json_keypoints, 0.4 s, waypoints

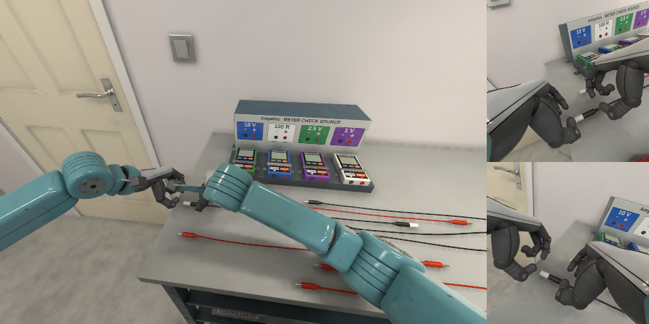R 523 157 26, 1 46 -89, 100 -3 0, 10, tips 17 29 107, 18 65 107, 6 44 74. L 524 216 26, -1 -46 -89, -100 2 0, 10, tips 18 -29 106, 18 -65 108, 7 -43 74. Base. Head 6 38. Camera 192 9 424, 79 8 -61, 10 -100 0
{"right": {"points": [521.6, 102.2, 132.2, 507.7, 157.6, 25.6, 537.5, 156.8, 25.5], "thumb": [17.4, 29.3, 106.7], "index": [17.6, 64.6, 107.5], "middle": [6.5, 43.5, 73.9]}, "left": {"points": [525.6, 270.7, 132.9, 508.9, 216.0, 26.4, 539.0, 215.3, 26.2], "thumb": [17.5, -29.0, 106.2], "index": [17.6, -64.8, 107.9], "middle": [6.5, -43.5, 74.4]}, "base": [0.0, 0.0, 0.000], "head": [0.100, 0.659]}

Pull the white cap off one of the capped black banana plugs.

{"right": {"points": [521.6, 110.5, 119.5, 508.2, 166.5, 13.2, 537.9, 165.7, 13.2], "thumb": [17.3, 28.8, 106.6], "index": [17.0, 64.9, 108.2], "middle": [6.5, 43.6, 74.1]}, "left": {"points": [525.4, 261.1, 119.4, 509.3, 206.6, 12.7, 539.1, 205.8, 12.8], "index": [17.5, -64.6, 107.9], "middle": [6.5, -43.7, 73.8]}, "base": [0.0, 0.1, 0.000]}
